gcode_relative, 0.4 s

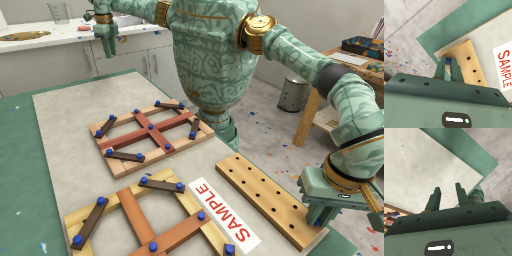R 386 -278 140, 0 -1 -100, -84 -55 0, 36. L 484 630 45, 0 0 -100, 57 -82 0, 13. Base. Camera 839 612 454, -59 -54 -60, -68 73 1

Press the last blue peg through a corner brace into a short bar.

T2 G91 G1 X-4.5 Y-17.5 Z43.1 A0.0 B0.0 C0.0 S0.0
